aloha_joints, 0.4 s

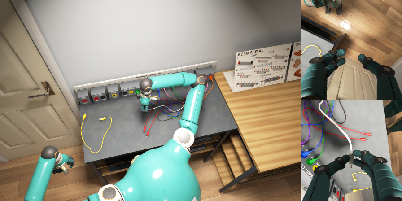R joints 123 87 -71 124 118 -95 -68, 383 -218 183, 0 4 -100, -71 71 3, 6, tips 0 -13 145, 12 10 146, -12 10 146. L joints 98 103 -55 124 112 -95 -42, 381 329 147, 0 -1 -100, 1 100 -1, 28, tips 0 23 145, 12 -22 146, -12 -22 146. Torso joints 409. Base. Camera -154 212 1384, 39 -35 -85, -64 -77 2
[1.702, 1.799, -0.953, 2.166, 1.960, -1.663, -0.729, 0.22, 0.000, 0.023, 0.145, 0.012, -0.022, 0.146, -0.012, -0.022, 0.146, 2.152, 1.516, -1.245, 2.161, 2.062, -1.654, -1.183, 0.05, 0.000, -0.013, 0.145, 0.012, 0.010, 0.146, -0.012, 0.010, 0.146, 0.409, 0.000, 0.000, 0.000]

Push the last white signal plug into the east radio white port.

[1.703, 1.798, -0.953, 2.166, 1.959, -1.664, -0.729, 0.22, 0.000, 0.023, 0.145, 0.012, -0.022, 0.147, -0.012, -0.022, 0.146, 2.167, 1.705, -1.205, 2.041, 2.083, -1.809, -1.150, 0.00, 0.000, 0.007, 0.135, 0.012, -0.006, 0.139, -0.012, -0.005, 0.139, 0.409, 0.000, 0.000, 0.000]
